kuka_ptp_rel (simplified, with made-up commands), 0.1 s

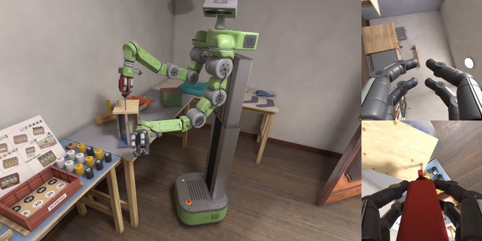R joints -23 27 69 29 122 145 32, 603 24 1228, 23 9 -97, -39 92 -1, 34, tips 17 -26 145, 18 25 145, -18 26 146, -18 -23 145. L joints 16 -1 32 65 56 81 55, 501 562 1173, 8 97 21, 17 -22 96, 11, tips 18 14 147, 18 -14 146, -18 -14 147, -18 14 146. Torso joints 835. Base. Camera 459 1170 1620, -17 -87 -47, -98 16 5

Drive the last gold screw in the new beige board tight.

R: PTP_REL {A1 -0.02, A2 -0.03, A3 0.10, A4 -0.03, A5 -0.05, A6 0.06, A7 -0.03}
R: GRIP(19.6)
L: PTP_REL {A1 0.01, A2 -0.06, A3 0.05, A4 0.07, A5 0.03, A6 -0.03, A7 -0.04}
L: GRIP(11.7)
